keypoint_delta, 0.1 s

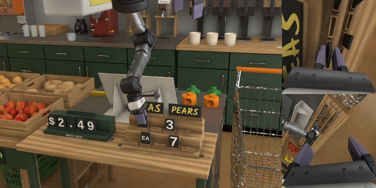R 160 121 1206, 7 96 27, 52 19 -83, 94. L -9 628 1406, 29 95 -9, -30 0 -95, 20. Camera 741, -1 34 94, 100 3 0

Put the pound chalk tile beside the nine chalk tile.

L500500500506499519494499481
